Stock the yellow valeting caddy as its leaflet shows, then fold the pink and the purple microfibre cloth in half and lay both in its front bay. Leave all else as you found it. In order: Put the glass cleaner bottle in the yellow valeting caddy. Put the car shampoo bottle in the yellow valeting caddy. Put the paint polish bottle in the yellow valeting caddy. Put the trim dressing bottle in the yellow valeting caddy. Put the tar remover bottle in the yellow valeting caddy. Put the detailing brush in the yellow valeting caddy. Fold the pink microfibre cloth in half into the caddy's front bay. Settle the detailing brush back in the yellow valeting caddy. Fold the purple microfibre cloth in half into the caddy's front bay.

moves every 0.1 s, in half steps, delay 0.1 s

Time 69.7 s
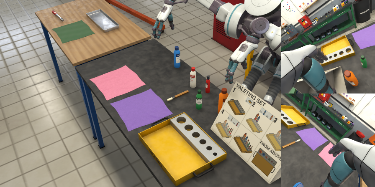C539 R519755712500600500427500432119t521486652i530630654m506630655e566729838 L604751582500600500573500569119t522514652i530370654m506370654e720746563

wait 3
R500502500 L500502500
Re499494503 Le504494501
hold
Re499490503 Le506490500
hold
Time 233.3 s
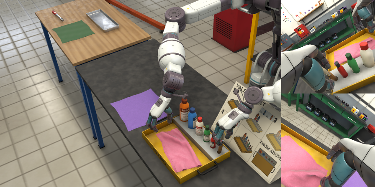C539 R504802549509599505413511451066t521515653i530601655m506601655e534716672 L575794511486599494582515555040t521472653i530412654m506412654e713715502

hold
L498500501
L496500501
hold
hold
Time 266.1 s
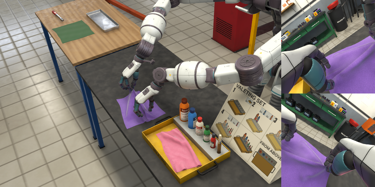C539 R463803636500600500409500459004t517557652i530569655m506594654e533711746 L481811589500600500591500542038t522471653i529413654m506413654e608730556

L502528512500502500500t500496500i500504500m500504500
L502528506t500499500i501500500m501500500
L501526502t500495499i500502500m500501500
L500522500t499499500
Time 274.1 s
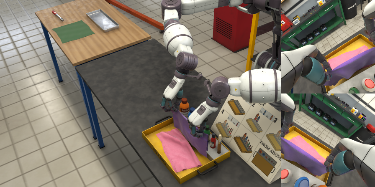C539 R523782559512599506414514451004t517557652i530569655m506593654e529704683 L547780512512599507586486548000t522448652i530430654m506433652e677708504

hold
hold
hold
hold
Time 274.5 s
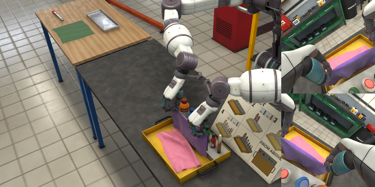C539 R523782559512599506414514451004t517557652i530569655m506593654e529704683 L547780512512599507586486548000t522448652i530430654m506433652e677708504

hold
hold
hold
hold
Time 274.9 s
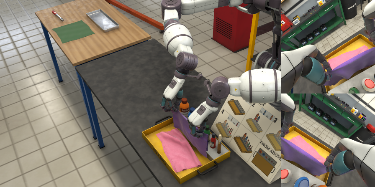C539 R523782559512599506414514451004t517557652i530569655m506593654e529704683 L547780512512599507586486548000t522448652i530430654m506433652e677708504

hold
hold
hold
R503502501502500499500 L504510501
R505504503 L509520501
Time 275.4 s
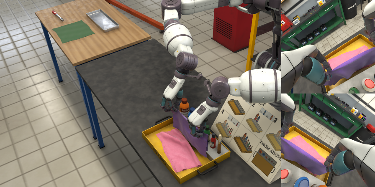C539 R523782559512599506414514451004t517557652i530569655m506593654e529704682 L547780512512599507586486548000t522448652i530430654m506433652e678708504

R508508504 L509528503
R506510505 L508528504
R501512502 L503524501
R497514499 L497520499
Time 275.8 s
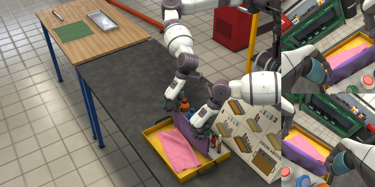C539 R525783559512599507414514451004t517557652i530569655m506593654e529705683 L549786513512599507586486548000t522448652i530430654m506433652e679711504

R490514495 L490516495
R482514491 L484514490
R480514490 L480514490
R481516492 L480516490e481500506
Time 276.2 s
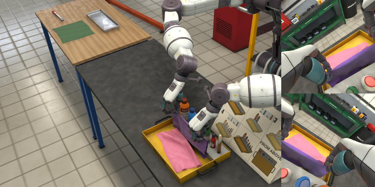C539 R522787558512599507414514451004t517557652i530569655m506593654e530707681 L546789511512599507586486548000t522448652i530430654m506433652e676713505

R488516495 L487518494
R495514497 L497514497
R500512500 L503512501
hold
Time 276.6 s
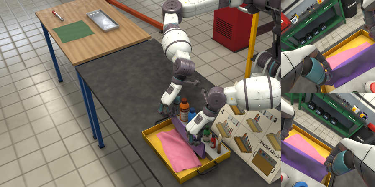C539 R520790557513599507414514451004t517557652i530569655m506593654e530709680 L545793510512599507586486548000t522448652i530430654m506433652e674714506

hold
hold
hold
hold
